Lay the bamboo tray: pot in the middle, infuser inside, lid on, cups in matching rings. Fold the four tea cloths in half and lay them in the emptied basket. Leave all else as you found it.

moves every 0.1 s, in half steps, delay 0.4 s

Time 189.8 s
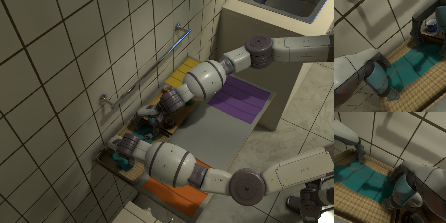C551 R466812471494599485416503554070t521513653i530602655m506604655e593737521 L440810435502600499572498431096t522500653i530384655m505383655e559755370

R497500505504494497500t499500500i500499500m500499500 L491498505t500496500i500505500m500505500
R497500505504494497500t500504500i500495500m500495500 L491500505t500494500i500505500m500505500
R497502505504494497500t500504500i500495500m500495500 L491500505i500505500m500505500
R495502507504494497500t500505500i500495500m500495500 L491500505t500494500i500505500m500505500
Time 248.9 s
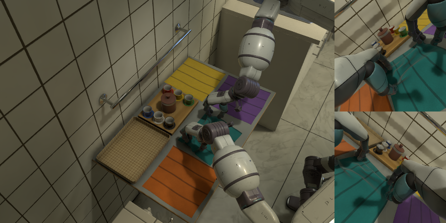C551 R549811491501600500409500542026t521535653i530581654m505581654e615694568 L522812452500600501568501427058t521481653i530403655m506402654e586770328

R505512491t500496500i500504500m500504500 L504508497t500496500i500503500m500502500
R502510498t500493500i500507500m500506500 L502506500t500498500i500502500
Rt500490500i500510500m500510500 L500504500t500498500i500502500m500501500
Rt500489500i500511500m500511500 Lt500501500i500499500m500502500
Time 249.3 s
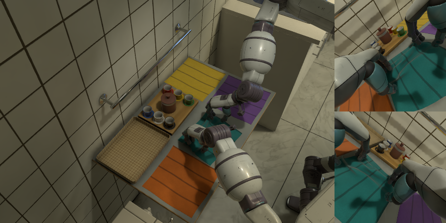C551 R552812487500600500411500545032t521532653i530584654m505585654e612695565 L524813450500600501566501425054t522478653i530405655m506404654e588769325

Rt500489500i500510500m500511500
hold
hold
hold
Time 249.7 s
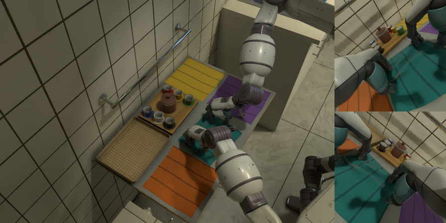C551 R553814485500600501411500545046t521525653i530592654m505592654e611697564 L525814450500600501566501425050t522477653i530407655m506405654e588769325

R502504500t500503500i500497500m500497500 L498502502m500499500
R502512500500500502500t501505500i500498500m500499500 L497504505
R504518497t500503500i500499500 L495506507
R502514500t500501500i500498500m500498500 L497508505500500502500
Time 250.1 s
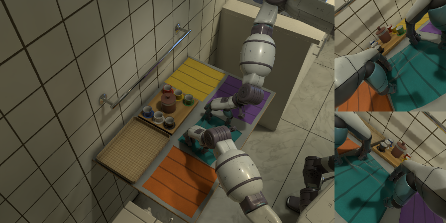C551 R553814485500600501411500545067t521514653i530601654m505602654e611697564 L525814449500600501566501425050t522477653i530406655m506407654e588769325

R500508500t500504500i500497500 L498508502
R500506500t500499500i500499500m500499500 L500508500
R500506500t500499500m500499500 L500508500
R500508500t500498500 L500510500
